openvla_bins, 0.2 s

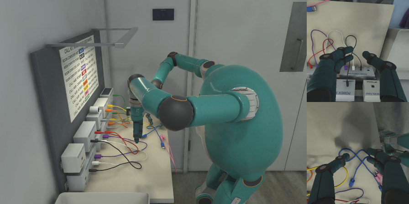R 17 127 1406, 1 93 38, 95 11 -30, 41, tips 0 -29 146, 12 29 147, -12 30 147. L -67 146 969, -2 93 38, -2 38 -93, 21, tips 0 20 145, 12 -19 146, -12 -18 146. Base. Camera 682, -1 -93 -38

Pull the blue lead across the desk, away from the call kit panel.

125 136 130 128 128 128 154 128 125 128 128 137 127 128 136 127 128 128 128 128 128 128 43 128 128 128 128 128 128 128 128 128 128 128 128
